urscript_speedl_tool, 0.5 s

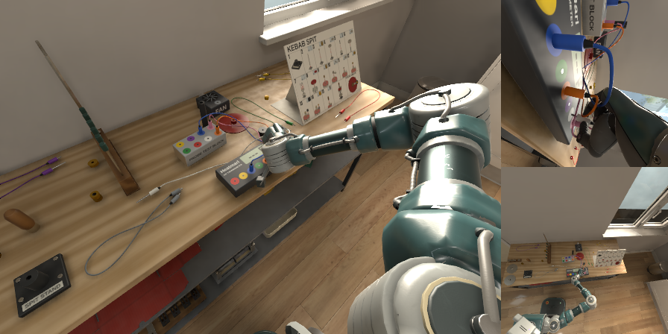R 116 536 568, 62 59 52, -64 0 77, 1, tips 17 34 106, 19 56 108, 6 45 63, -10 43 56, -22 42 51. Base. Camera 595, 0 76 65, 100 0 0

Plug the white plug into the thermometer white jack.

speedl(in_tool([0.000, 0.000, 0.000, 0.00, 0.00, 0.00]), a=5)
rq_move(254)
set_thumb([-0.001, 0.002, -0.002])
set_index([0.000, -0.002, -0.002])
set_middle([0.000, 0.000, 0.000])
set_ring([0.000, 0.000, 0.000])
set_little([0.000, 0.000, 0.000])
set_base([0.000, 0.000, 0.000])
